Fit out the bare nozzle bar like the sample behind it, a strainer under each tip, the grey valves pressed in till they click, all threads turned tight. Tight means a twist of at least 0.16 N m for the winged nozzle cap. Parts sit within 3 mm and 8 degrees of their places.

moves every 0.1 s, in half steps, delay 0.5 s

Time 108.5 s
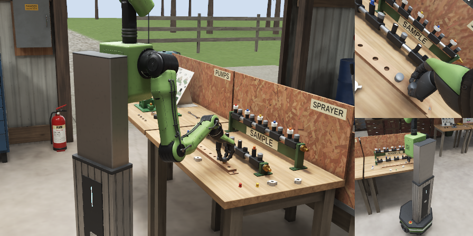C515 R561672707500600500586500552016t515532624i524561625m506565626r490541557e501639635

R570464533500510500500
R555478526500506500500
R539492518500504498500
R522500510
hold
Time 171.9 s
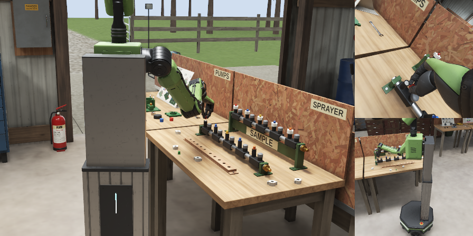C515 R545653822499600499570501571003t514538625i524555626m506557627r490542559e519617732

hold
hold
R498506508500498500500
R496510516500494500500
R496512516
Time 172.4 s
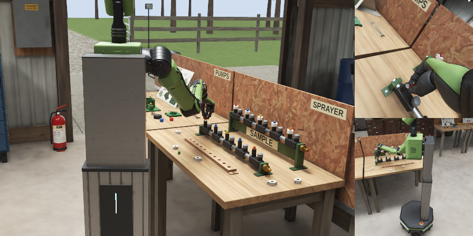C515 R546654823500600500569500572003t514538625i524555626m506557627r490542559e519617732

R498510508
R500508500
R500506498
hold
hold
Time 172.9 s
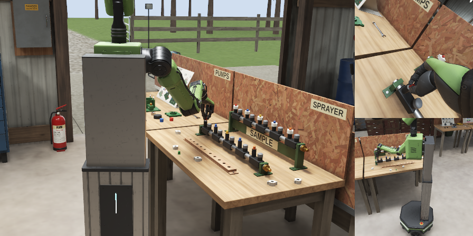C515 R546656825500600500567500574003t514538625i524555626m506557627r490542559e518617733

R500502500498500500500t500504499i500498499m500496498
Rt500501500i500501500m500500501
Rt500499500i500502500m500502500
R500502500500500500500t500498500i500503500m500503500
Rt500497500i500504500m500505500
Rt500493499i500507500m500508499r500499502
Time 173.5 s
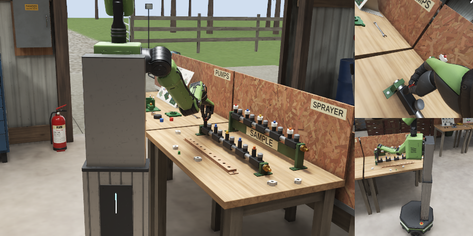C515 R546657825500600501567500574003t514537625i523555626m506557627r490542559e518617733

Rt500495499i500505500r500499504
Rt500498499m500503499r500499505
Rm500499500r500499504
Rm500498500r500500503
Rm500498500
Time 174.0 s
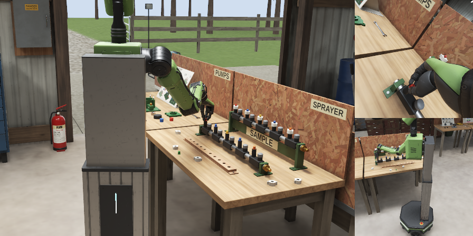C515 R546657825500600500567500574010t515534625i524559625m506559626r490542559e518617733

Rr500500501
hold
hold
R498482500
R496466501500502500500
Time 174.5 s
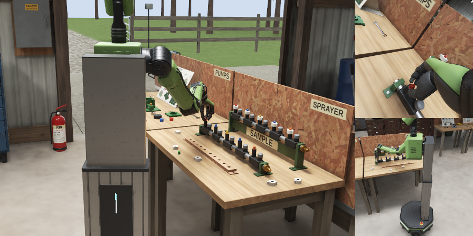C515 R546658825500600500567500574017t515531624i524563625m506563626r490540566e518617733

R483460504500498500500
R465472508500492500500
R439496514500480500500
R420522518500472500500
R407542521500466500500
R405550520500466500500
R407556521500468500500
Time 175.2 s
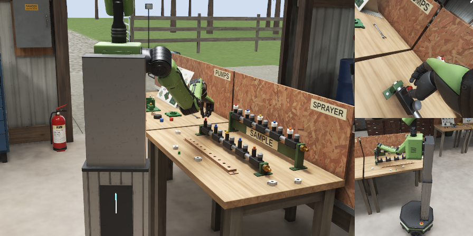C515 R543651825500600500566500575017t515531624i524563625m506563625r490540566e517616734

R411558520500470500500
R424560517500474500500
R441560515500480500500
R463550509502488500500
R483536504502494500500
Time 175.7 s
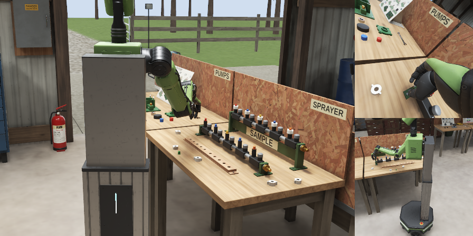C515 R522659830500600500544500590017t515531624i524563625m506563625r490540566e505621735

R494518499
R498506500
R500500500500500500500
hold
hold
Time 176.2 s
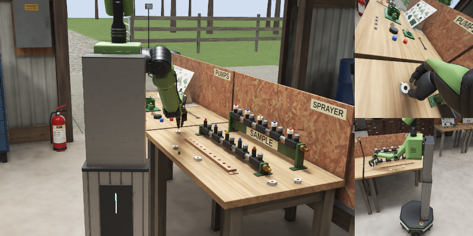C515 R507674834500600500527500596017t515531624i524563625m506563625r490540566e498622737

Rt500496501i500506501m500497497
Rt500483503i498520503m499486485
Rt500468501i496533501m499480467
Rt500464498i493534497m500485457
Rt501473496i494523495m501497469
Ri496511497m501501484
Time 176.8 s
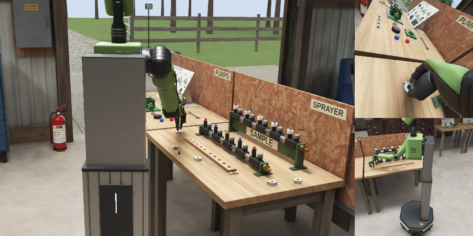C515 R507675834500600500526500596017t515531624i524563625m506563625r490540566e498622737

Rm501501494
Ri499501500
Rt500508501i499492502
Rt499516502i499488502
Rt500515501i500488501
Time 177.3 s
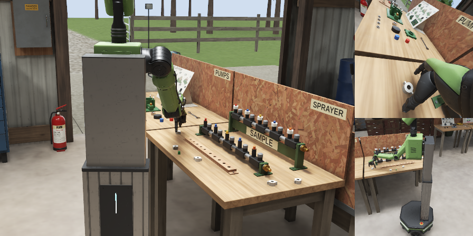C515 R507675834500600500526500596068t515491624i517604624m506543578r490540566e498622737

Rt500512500i500494499
Rt500510500
Rt500513500i500493499
Rt500512500i500490500
Rt500503500i500489500
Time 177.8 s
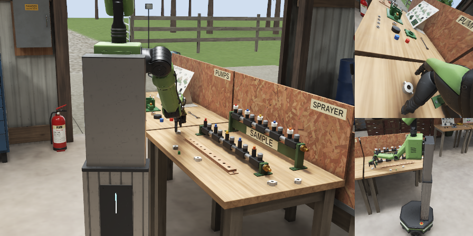C515 R507675834500600500526500596059t515496624i515596627m507544574r490540566e498622737

Rt500502500i500491500
Rt500501500i500495500
Ri500497500
Ri500496499
Rt500505499i500493499m500500497r500500497
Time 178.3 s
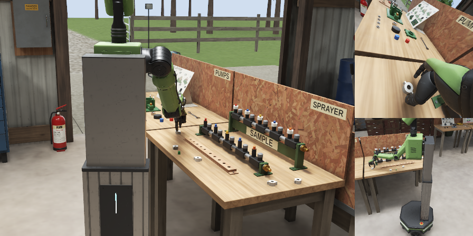C515 R507675834500600500526500596031t515517625i515582626m507544574r490540566e498622737

Rt500501500i499500500m499500500r499500500
Ri500502501m500500501r500500501
hold
Ri500501500
hold
